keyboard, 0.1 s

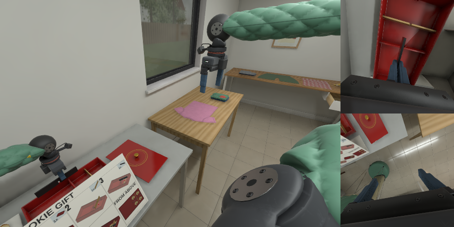R 173 205 576, 0 100 0, 71 0 70, 110. L -537 631 446, 0 100 0, 82 0 -57, 4. Base. Head -45 30. Camera 1590, 0 51 86, 100 0 0

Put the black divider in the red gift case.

L> d17 r1 w16 x4
